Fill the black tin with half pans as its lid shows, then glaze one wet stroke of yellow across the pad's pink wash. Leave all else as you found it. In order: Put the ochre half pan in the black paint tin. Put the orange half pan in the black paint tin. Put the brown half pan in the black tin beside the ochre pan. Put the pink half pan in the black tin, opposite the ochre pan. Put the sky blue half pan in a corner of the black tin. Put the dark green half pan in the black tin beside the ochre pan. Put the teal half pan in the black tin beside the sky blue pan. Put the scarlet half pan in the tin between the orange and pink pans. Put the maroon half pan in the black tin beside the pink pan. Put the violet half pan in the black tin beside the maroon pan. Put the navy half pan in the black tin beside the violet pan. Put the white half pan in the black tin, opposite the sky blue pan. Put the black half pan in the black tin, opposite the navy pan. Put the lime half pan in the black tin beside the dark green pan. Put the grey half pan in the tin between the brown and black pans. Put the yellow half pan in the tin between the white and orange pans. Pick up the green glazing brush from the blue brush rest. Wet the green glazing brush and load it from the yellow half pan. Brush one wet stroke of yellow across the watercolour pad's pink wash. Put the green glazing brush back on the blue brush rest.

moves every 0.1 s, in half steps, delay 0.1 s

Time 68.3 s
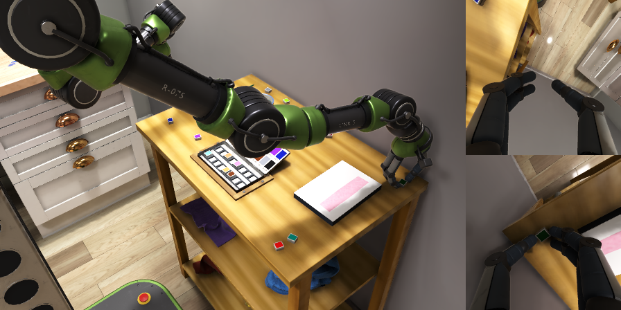C540 R591691440500600500402500480017t500482645i512516647m488517647e497613402 L428678558499600500415499553025t500522645i512480646m488480646e387637484

Rt500503499i500498499m500498499
Rt500503499i500497499m500498499
Rt500504498i500495498m500497499
Rt500504499i500495499
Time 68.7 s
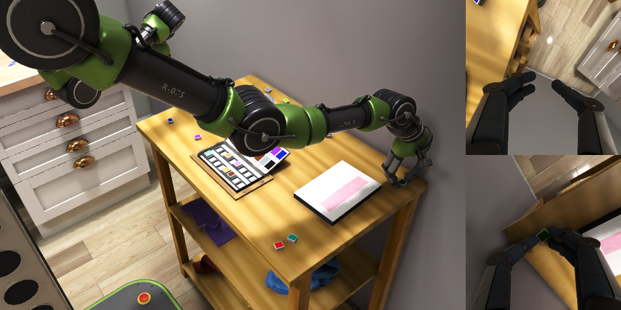C540 R591691440500600500402500480014t500484645i512516647m488514646e497613402 L428678558499600500415499553025t500522645i512480646m488480646e387637484

R496498498
R496492498
R496484498
R494476499
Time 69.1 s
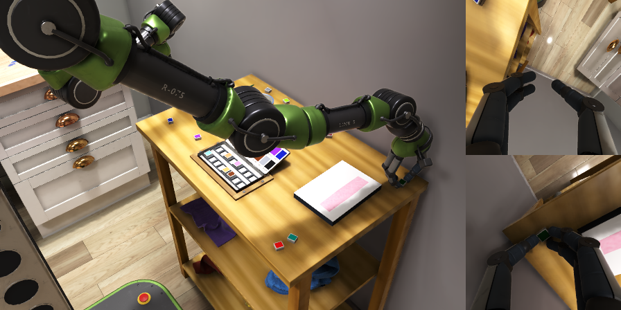C540 R591690440500600500402500480012t500485645i512516647m488512646e497613402 L428678558499600500415499553025t500522645i512480646m488480646e387637484

R486470501
R469470504i500494498
R451472508
R424476512500502500500
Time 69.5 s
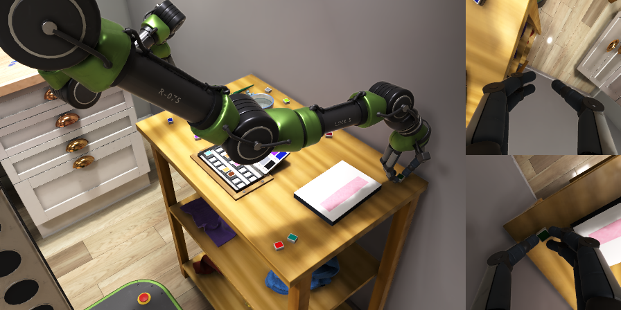C540 R587685441500600500402500480012t500485645i512516647m488512646e491619401 L428678558499600500415499553025t500522645i512480646m488480646e387637484

R405478517500504500500
R388480520500506500500
R378482521
R375484522499506502500
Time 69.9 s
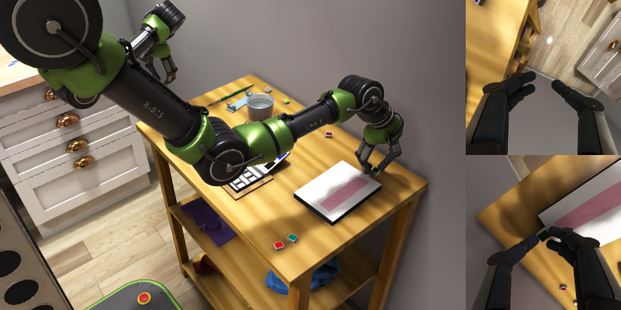C540 R569682444501600500401501483012t500485645i512516647m488512646e476629398 L428678558499600500415499553025t500522645i512480646m488480646e387637484

R375486522
R375488522501506503500
R374492519
R374492519502506501500
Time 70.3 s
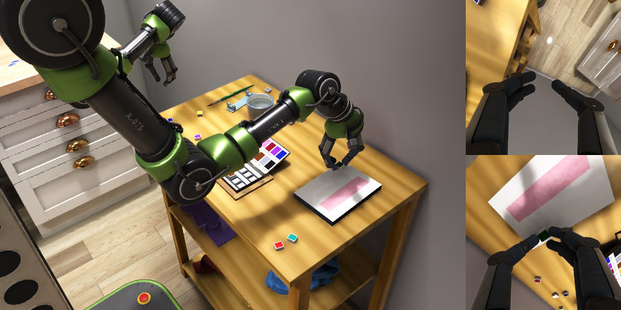C540 R550680448500600500401500486012t500485645i512516647m488512646e465635395 L428678558499600500415499553025t500522645i512480646m488480646e387637484

R376494520
R375496522500506500500
R375498522499504502500
R375500522499504502500
